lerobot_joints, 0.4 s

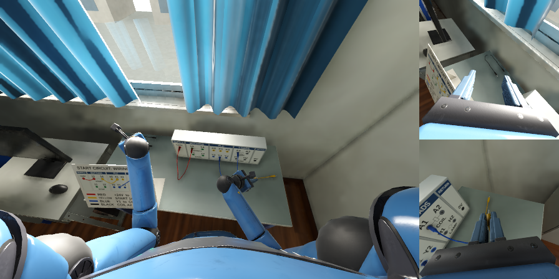R joints -28 -11 109 -56 -100 -92, 398 -254 201, 30 -77 -57, -93 -36 0, 11. L joints 3 5 129 151 86 26, 542 350 395, 63 52 -58, 64 -77 1, 60. Torso joints 801. Base. Camera 105 -4 940, 61 -3 -79, -5 -100 0
{"right_j1.pos": -27.9, "right_j2.pos": -11.5, "right_j3.pos": 109.1, "right_j4.pos": -56.1, "right_j5.pos": -99.7, "right_j6.pos": -92.3, "right_grip.pos": 12, "left_j1.pos": 3.2, "left_j2.pos": 5.3, "left_j3.pos": 129.3, "left_j4.pos": 150.8, "left_j5.pos": 86.4, "left_j6.pos": 25.6, "left_grip.pos": 64, "t1.pos": 800.9, "forward.pos": 0.0, "left.pos": 0.0, "turn_left.pos": 0.0}

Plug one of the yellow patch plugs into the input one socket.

{"right_j1.pos": -44.5, "right_j2.pos": -10.8, "right_j3.pos": 113.3, "right_j4.pos": -57.1, "right_j5.pos": -103.4, "right_j6.pos": -95.8, "right_grip.pos": 0, "left_j1.pos": 3.2, "left_j2.pos": 5.3, "left_j3.pos": 129.3, "left_j4.pos": 150.8, "left_j5.pos": 86.4, "left_j6.pos": 25.6, "left_grip.pos": 64, "t1.pos": 800.9, "forward.pos": 0.0, "left.pos": 0.0, "turn_left.pos": 0.0}
